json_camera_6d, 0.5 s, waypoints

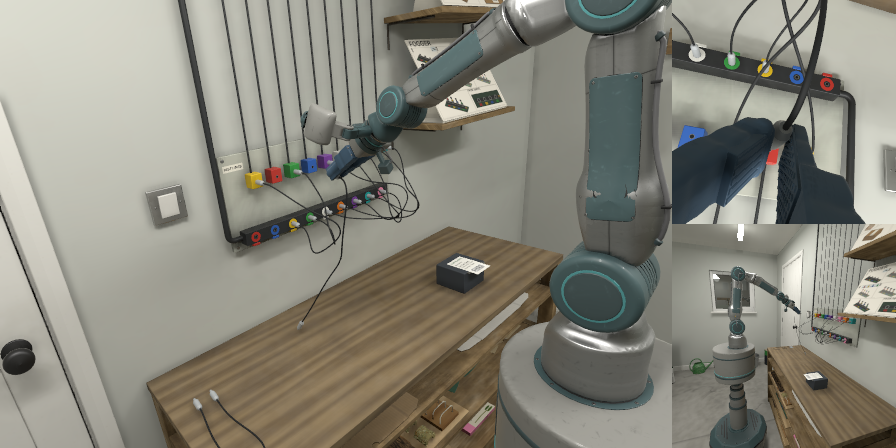R -5 -124 990, -54 42 73, -73 21 -65, 9. Base. Camera 716, -9 -93 -35
{"arm": {"position": [-0.005, -0.124, 0.990], "rotation": [0.425, 0.885, -0.190, -0.727, 0.209, -0.655], "gripper": 0.009}, "base": [0.000, 0.000, 0.000]}

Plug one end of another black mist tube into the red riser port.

{"arm": {"position": [-0.087, -0.107, 1.089], "rotation": [0.536, 0.822, -0.195, -0.680, 0.283, -0.676], "gripper": 0.000}, "base": [0.000, 0.000, 0.000]}
